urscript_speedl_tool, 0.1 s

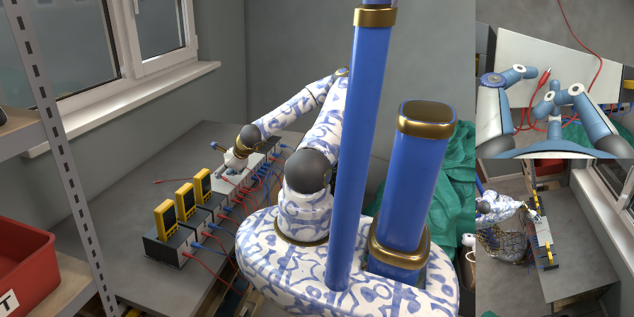R -62 627 1083, -36 79 50, 72 -11 69, 26, tips 0 -37 141, -18 -10 95, -4 2 144. Base. Camera 1501, -2 47 88, 100 4 0

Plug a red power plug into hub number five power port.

speedl(in_tool([-0.027, 0.003, 0.013, -0.21, -0.02, 0.29]), a=5)
rq_move(209)
set_thumb([0.000, 0.000, 0.000])
set_index([0.000, 0.000, 0.000])
set_middle([0.000, 0.000, 0.000])
set_base([0.000, 0.000, 0.00])
